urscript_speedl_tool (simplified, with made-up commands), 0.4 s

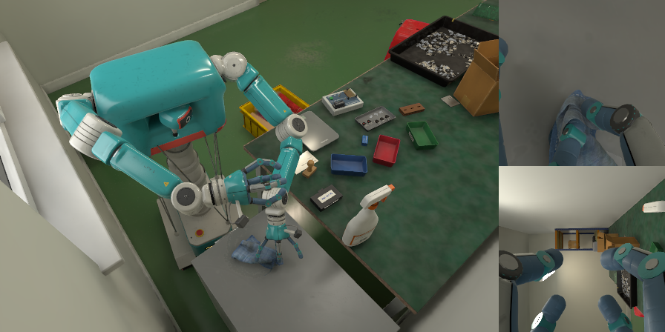R 36 607 434, 98 -1 22, -15 69 70, 44, tips 0 -29 123, 28 0 123, 0 29 123, -28 0 123. L 44 1057 426, 3 75 -66, 5 -67 -75, 0, tips 0 9 125, 75 0 122, 0 -3 127, -75 0 122. Camera 1756, -4 79 62, 100 5 0

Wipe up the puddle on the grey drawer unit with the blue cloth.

right: speedl(in_tool([0.000, 0.000, 0.000, 0.00, 0.00, 0.00]), a=5)
right: rq_move(166)
right: set_thumb([0.000, 0.000, 0.000])
right: set_index([0.000, 0.000, 0.000])
right: set_middle([0.000, 0.000, 0.000])
right: set_ring([0.000, 0.000, 0.000])
left: speedl(in_tool([0.040, 0.069, -0.163, 0.17, 0.00, 0.10]), a=5)
left: rq_move(255)
left: set_thumb([0.000, 0.000, 0.000])
left: set_index([0.000, 0.000, 0.000])
left: set_middle([0.000, 0.000, 0.000])
left: set_ring([0.000, 0.000, 0.000])
